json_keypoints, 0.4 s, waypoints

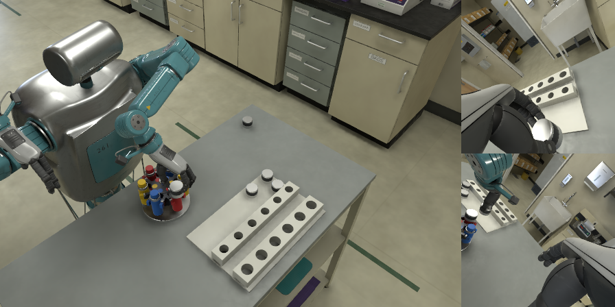R 300 -314 321, 0 0 -100, 100 -1 0, 96, tips 15 -12 123, 21 106 124, 4 106 125. L 510 -68 186, 1 0 -100, -94 -35 -1, 32, tips 15 -23 124, 21 -70 125, 4 -70 125. Base. Camera 1035 -568 1016, -40 59 -70, 83 56 1
{"right": {"points": [299.4, -313.4, 441.4, 241.5, -313.3, 321.3, 357.5, -314.4, 321.5], "thumb": [15.0, -12.1, 123.1], "index": [21.2, 105.7, 124.2], "middle": [4.0, 106.3, 125.3]}, "left": {"points": [508.3, -68.0, 305.5, 485.1, -76.8, 185.3, 534.1, -58.8, 185.8], "thumb": [15.3, -22.5, 124.3], "index": [21.4, -69.5, 125.1], "middle": [3.9, -69.8, 125.1]}, "base": [0.0, 0.0, 0.000]}

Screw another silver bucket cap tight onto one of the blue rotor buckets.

{"right": {"points": [299.2, -313.3, 441.8, 241.4, -313.1, 321.7, 357.4, -314.2, 321.9], "thumb": [15.0, -12.0, 123.1], "index": [21.2, 105.6, 124.3]}, "left": {"points": [446.0, -89.3, 298.4, 432.4, -101.1, 178.3, 459.7, -76.6, 178.4], "thumb": [16.9, -41.4, 119.6], "index": [20.4, -57.2, 122.0], "middle": [4.4, -62.4, 122.8]}, "base": [0.0, -0.1, 0.000]}
